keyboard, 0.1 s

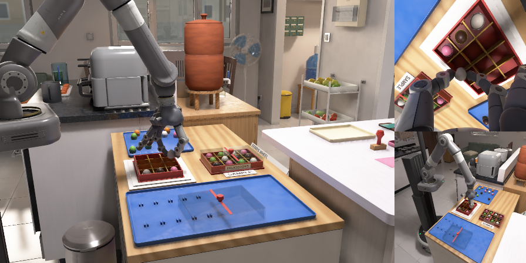R -100 455 1271, 6 100 -3, -86 7 50, 26, tips 0 -25 176, 30 125 157, 0 25 178, -30 125 157. Base. Camera 535, 0 29 96, 100 1 0

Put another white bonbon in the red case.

> s2 x15
